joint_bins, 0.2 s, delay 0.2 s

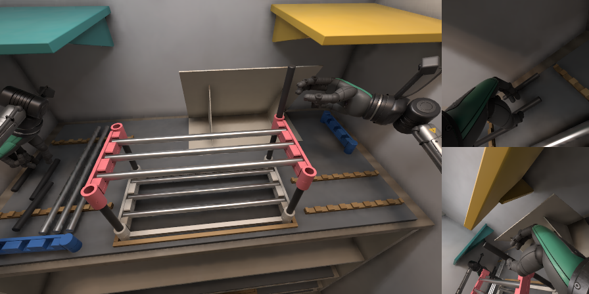R joints 15 48 3 96 -57 53 -157, 518 -252 276, 0 100 -3, 100 0 -1, 28, tips 15 25 124, 24 68 126, 6 68 125, -10 40 66, -21 40 59. L joints 51 41 -31 68 17 -103 91, 556 477 68, 0 -6 -100, 2 -100 6, 27, tips 15 -26 124, 23 -67 125, 6 -68 125, -10 -40 66, -22 -39 59. Torso joints 306. Base. Head -6 40. Camera 112 -8 506, 72 -8 -69, -10 -99 1

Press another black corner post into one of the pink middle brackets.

128 128 128 128 128 128 128 73 128 128 128 128 128 128 128 128 128 128 128 128 128 128 128 125 125 127 123 126 134 130 71 128 128 128 128 128 128 128 128 128 128 128 128 128 128 128 128 128 128 128 128 128
